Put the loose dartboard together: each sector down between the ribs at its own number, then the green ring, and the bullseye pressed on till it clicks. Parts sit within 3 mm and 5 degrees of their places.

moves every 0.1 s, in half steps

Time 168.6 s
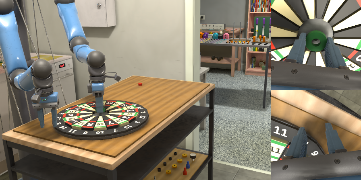C517 R407625559500600499400500493040e363591622 L454627602500600500505500400040e425564676

L502524501
L502520501
L499514502
L499512502500500500504
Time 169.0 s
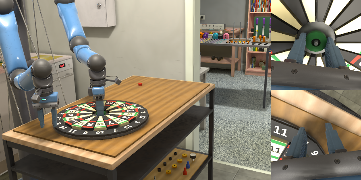C517 R407625560500600499400500493040e363591622 L455631602500600500505500400040e425564676

R501500498
hold
hold
hold
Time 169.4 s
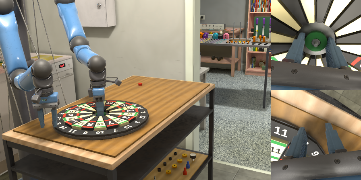C517 R408625559500600499400500493040e363591622 L455632602500600500505500400045e425564676

L500500500
L500496500
L500474500
L501458503500500500487
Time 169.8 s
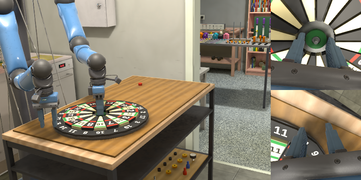C517 R408625559500600499400500493040e363591622 L455628602500600500505500400045e425564676

L506470519500492500500
L513490540500484500500
L520498562500480500500
L526500576500478500500
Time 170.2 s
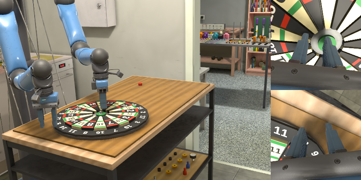C517 R408625559500600499400500493040e363591622 L458625613500600500517500402032e425572684

L529502584500476500500
L530500587502476501500
L531500590502478501500
L531500590500478500500
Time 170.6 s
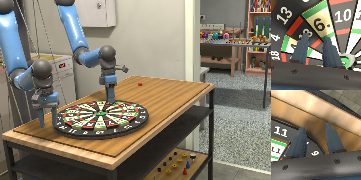C517 R408625559500600499400500493040e363591622 L465626632500600499535499406032e425582698

L529500589502476501500
L531500590502476501500
L531502590500478500500
L532502588501478498500
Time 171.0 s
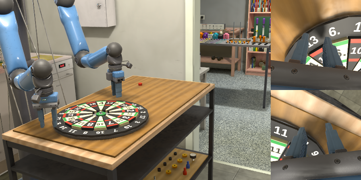C517 R408625559500600499400500493040e363591622 L472626652500600499551499414032e424589711

L538500580503478499500
L545498575502478501500
L552500569500476500500
L558500568500476500500
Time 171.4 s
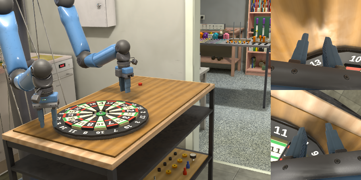C517 R408625559500600499400500493040e363591622 L482626668500600499566499425032e425591718

L559500570502478501500
L558500576503478499500
L555500582501478498500
L552500587500478500500
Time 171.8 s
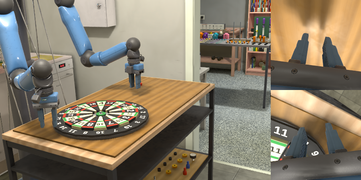C517 R408625559500600499400500493040e363591622 L495626686500600500578500437032e429591724

L548498592500476500500
L544498594501476498500
L533500598501478498500
L522500603501478498500
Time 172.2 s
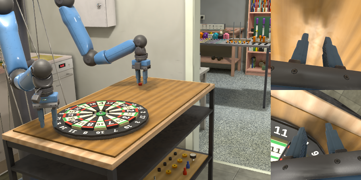C517 R408625559500600499400500493040e363591622 L504626707500600499588499452032e431591731

L506500606500478496500
L496500606500476496500
L488504595501476498500
L486512580502478501500
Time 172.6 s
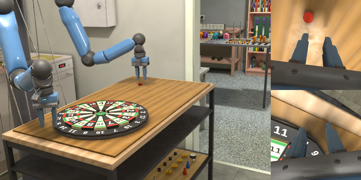C517 R408625559500600499400500493040e363591622 L503627730502600499595498469032e427594738

L487518561501480503500
L491520540502484505500
L494514520503490504500
hold
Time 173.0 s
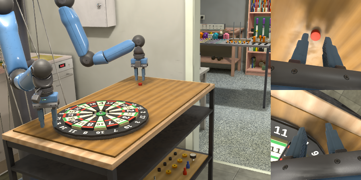C517 R408625559500600499400500493040e363591622 L501630737500600500598500478032e425594741

hold
hold
hold
L500520500
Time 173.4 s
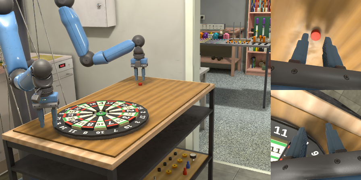C517 R408625559500600499400500493040e363591622 L501630737500600500598500478032e425594741

L499540502
L497534501
L500518500
hold
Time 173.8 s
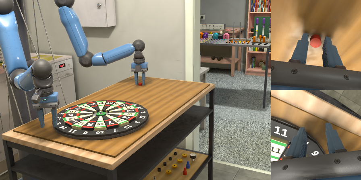C517 R408625559500600499400500493040e363591622 L501637737500600500598500478032e423595741

hold
L498500499500500500468
hold
hold
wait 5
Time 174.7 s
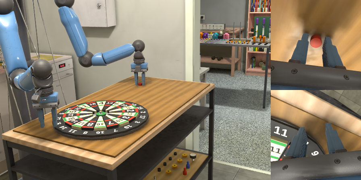C517 R408625559500600499400500493040e363591622 L501637737500600500598500478032e423595741

hold
hold
L500494500
L500470500
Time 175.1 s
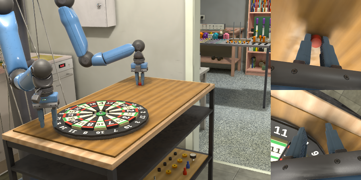C517 R408625559500600499400500493040e363591622 L501637737500600500598500478022e423595741

L501446498498500499500
L505442482499498493500
L510450463499496488500
L513472439499494493500
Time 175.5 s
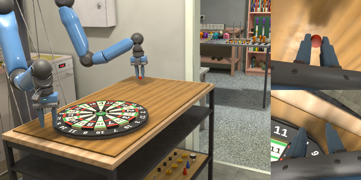C517 R408625559500600499400500493040e363591622 L502625733505600500598495480022e425594740

L513492421497494501500
L512502410498494504500
L510502402499494506500
L503502398499494506500
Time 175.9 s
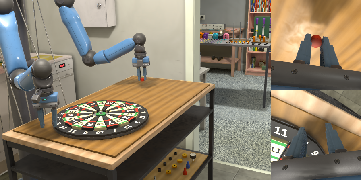C517 R408625559500600499400500493040e363591622 L505624713503600500599497485022e430592734

L494500398500494504500
L481498401501492503500
L470498404499492502500
L458500411499494502500
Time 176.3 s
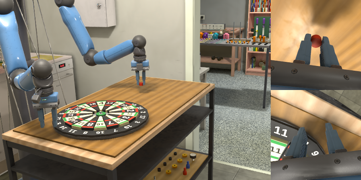C517 R408625559500600499400500493040e363591622 L501624691500600500600500490022e433590725

L453498416499494502500
L449498420500494500500
L447500424498494499500
L444500429497494501500
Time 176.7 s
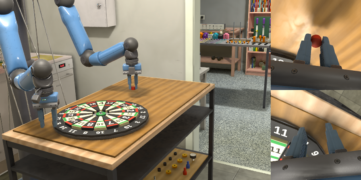C517 R408625559500600499400500493040e363591622 L490624673500600500600500495022e429590719

L442498432499494502500
L442498437500494500500
L442500441500494500500
L449500441499492502500
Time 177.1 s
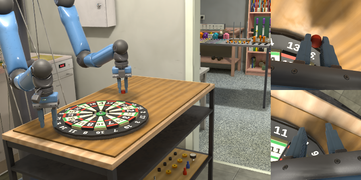C517 R408625559500600499400500493040e363591622 L477624658500600500600500500022e425590714

L457500435499492502500
L463500427500494500500
L469500419498494499500
L473498417498494499500
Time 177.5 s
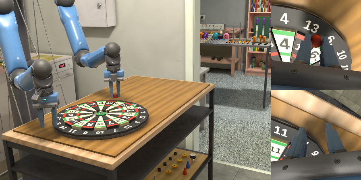C517 R408625559500600499400500493040e363591622 L468625642500600500600500506022e424586706

L472498418500494500500
L472498418499494502500
L472498418497494501500
L472498418498494499500
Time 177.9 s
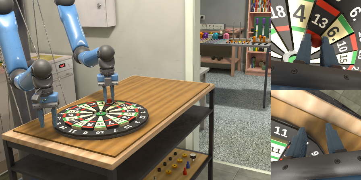C517 R408625559500600499400500493040e363591622 L462624624500600500599500510022e425579693

L472498418498494499500
L474498424500494500500
L477500435500492500500
L482500451
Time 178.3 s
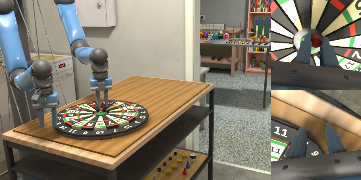C517 R408625559500600499400500493040e363591622 L456625607500600501599500516022e425568680

L488500467497496501500
L493498483
L498498495
hold
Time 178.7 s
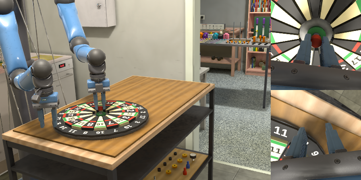C517 R408625559500600499400500493040e363591622 L455625602500600500598500518022e425565677

hold
L500506500
L500510500
L500510500
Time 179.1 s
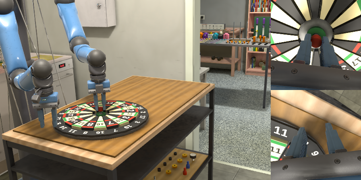C517 R408625559500600499400500493040e363591622 L455626602500600500598500518022e425564677

L500512500
L500512500
L500512500
hold
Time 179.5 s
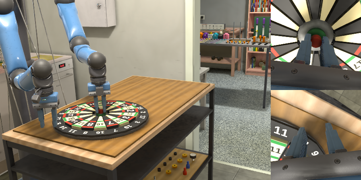C517 R408625559500600499400500493040e363591622 L455629602500600500598501518022e425564676

hold
hold
L500508500
L500514500
L499520502
